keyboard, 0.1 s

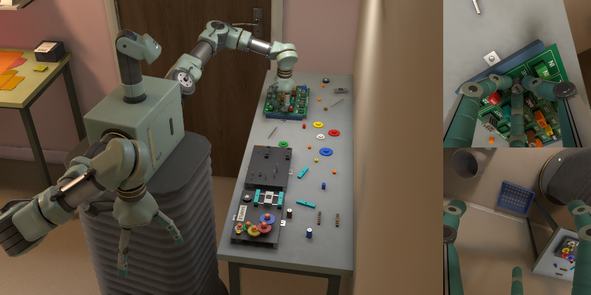R -213 843 806, 0 100 0, 38 0 92, 142, tips 0 -82 147, 71 41 147, -71 41 147. L 196 1124 1819, -5 100 6, -98 -6 19, 17, tips 0 17 146, 14 -8 146, -14 -8 146. Base. Camera 1164, -3 59 81, 100 4 0

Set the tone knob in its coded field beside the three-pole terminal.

L> z3 thumb 0 1 0
